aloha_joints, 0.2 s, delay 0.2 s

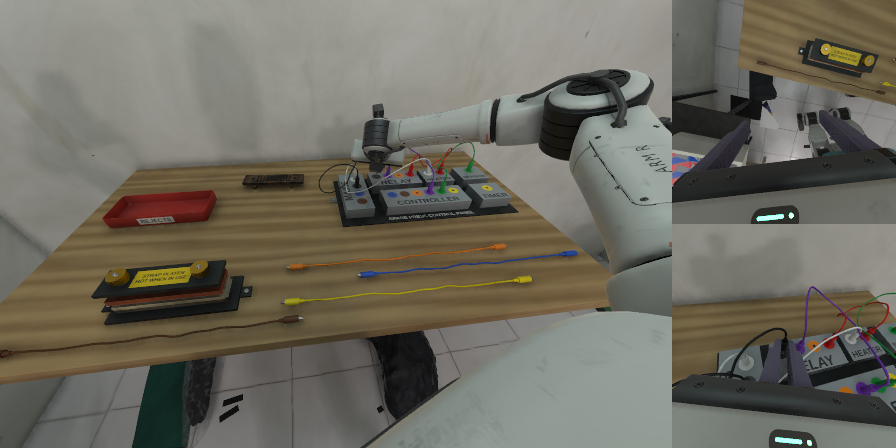R joints 108 47 -126 81 -128 61 92, 675 -478 80, 57 -50 -65, -66 -75 0, 12. L joints -19 136 36 92 134 -96 27, 410 326 287, 0 0 -100, 0 -100 0, 128. Torso joints 321. Base. Head -29 42. Camera 144 -40 438, 66 -36 -66, -48 -88 0
[-0.327, 2.375, 0.634, 1.607, 2.333, -1.677, 0.472, 1.00, 1.879, 0.828, -2.191, 1.408, -2.231, 1.065, 1.603, 0.09, 0.321, 0.000, 0.000, 0.000, -0.498, 0.726]

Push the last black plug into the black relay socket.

[-0.327, 2.375, 0.635, 1.607, 2.333, -1.676, 0.472, 1.00, 1.843, 0.822, -2.192, 1.396, -2.257, 1.047, 1.631, 0.00, 0.321, 0.000, 0.000, 0.000, -0.498, 0.726]
